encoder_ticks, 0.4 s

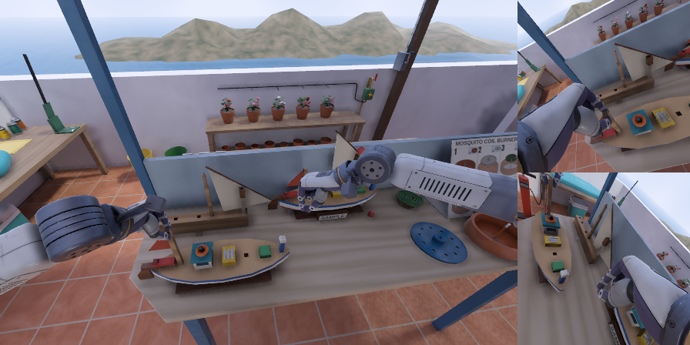R joints 86 65 -91 112 93 -45 -1, 520 -200 198, -2 12 -99, 69 72 7, 0, tips 13 41 123, 18 52 125, 6 44 68, -10 41 61, -22 40 55. L joints 55 58 -55 136 46 -84 80, 470 168 220, 7 -25 -96, -99 -12 -4, 0, tips 15 -36 124, 17 -57 126, 7 -44 64, -9 -41 58, -20 -38 57. Torso joints 766. Base. Camera 135 -12 641, 78 -11 -61, -13 -99 0
3021,2793,1017,3320,3103,1533,2042,0,13,41,123,18,52,125,6,44,68,-10,41,61,-22,40,55,2677,2711,1426,3601,2568,1097,2963,0,15,-36,124,17,-57,126,7,-44,64,-9,-41,58,-20,-38,57,766,0,0,2048

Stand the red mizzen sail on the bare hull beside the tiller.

3021,2792,1018,3318,3103,1532,2042,0,14,45,122,18,48,124,6,44,69,-10,41,61,-21,40,55,2669,2711,1421,3599,2560,1103,2963,0,17,-51,119,19,-41,120,7,-44,64,-10,-40,58,-20,-39,57,766,0,0,2048
